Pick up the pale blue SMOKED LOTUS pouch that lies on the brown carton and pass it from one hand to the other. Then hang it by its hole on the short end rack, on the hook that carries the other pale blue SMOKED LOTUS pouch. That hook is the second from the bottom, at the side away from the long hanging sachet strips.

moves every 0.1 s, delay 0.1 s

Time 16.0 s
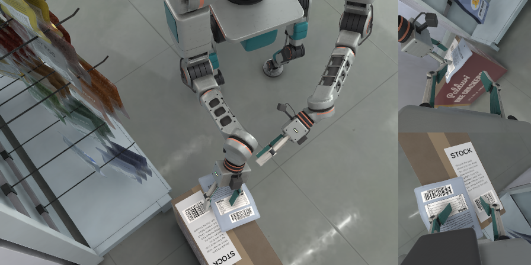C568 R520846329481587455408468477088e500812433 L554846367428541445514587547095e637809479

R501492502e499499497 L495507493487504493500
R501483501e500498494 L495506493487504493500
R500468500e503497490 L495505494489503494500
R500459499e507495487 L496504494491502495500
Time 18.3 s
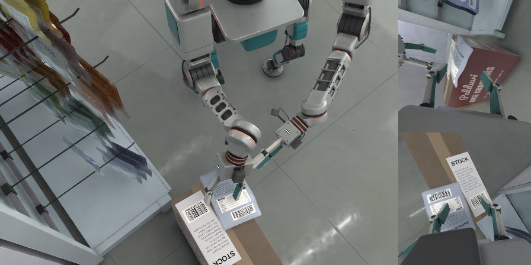C568 R520833330481587455408468476090e502811429 L552849363429537440529593524095e635809476

R471507510482490504500 L469512470499504501500
R473505513481488504500 L468511468499503501500
R475501515482487504500 L471507473
R477500517483487504500 L475503479
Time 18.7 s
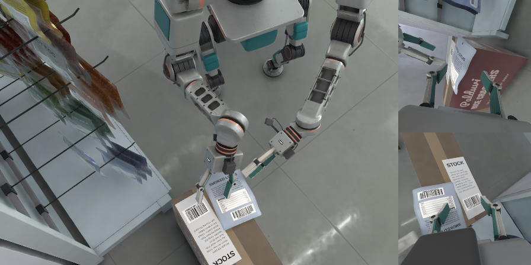C568 R513834332483578439412460474090e482814439 L544853355426536443528593522095e625804466

R485499513488490503500 L484501487e482486482
L492500494e498491487
R499500502498498500500 Le509494490
Le512495491
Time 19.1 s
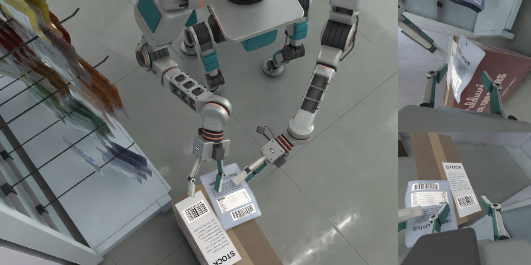C568 R507834337488567427417453471090e462810448 L537853349426536443528593522095e617798459

R498501501499499500500 L499500499500500500480
R493499507495496502500 L497500497
R486497515490491503500 L493500495500500500460
R482495524486486504500e435469529 L493500496500500500463
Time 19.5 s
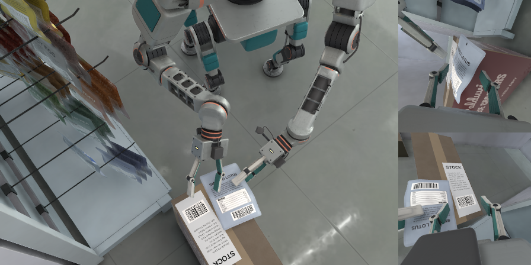C568 R506834337489566426417452470090e459809449 L537854349426536443528593522088e619797456

R481494528485484505500e429460531 L496500498500500500462
R483492531485482505500 L499500499
R485490533486482504500 L501500499500500500490
R486488536487481503500 L501501500500500500492
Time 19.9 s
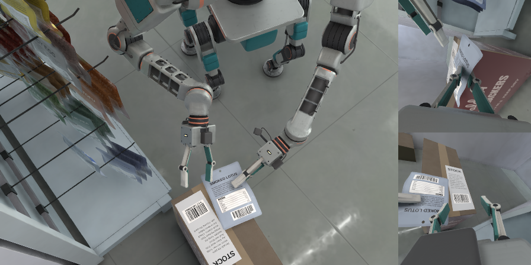C568 R500833345498553416424444466090e437798459 L535853348426536443528593522015e616796455

R487487537489481503500
R489487535491482502500
R492489529493485501500e471458522
R496493519496490500500e484474514
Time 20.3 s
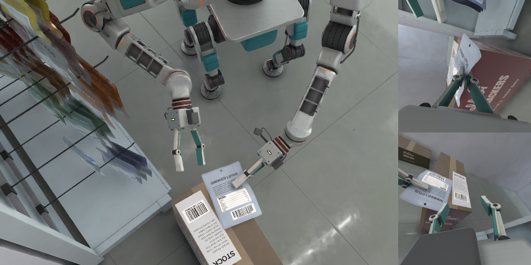C568 R495828358517540410436435459090e420780469 L535853348426535443528594522005e616796455

Re493488507
hold
R499499500499500500500
R499500500
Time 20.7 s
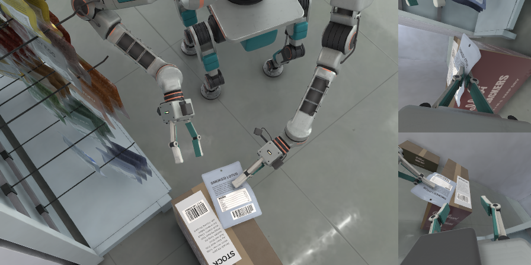C568 R494826363526537411440434455090e416774472 L535853348426535443528594522005e616796455

L500501500
hold
hold
hold
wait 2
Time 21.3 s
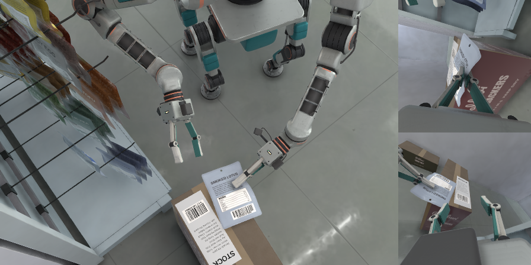C568 R494826363525536410440433456090e416774473 L535853348426535443528594522005e616796455

hold
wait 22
L500501500501500499503
hold
L500501499500500500497
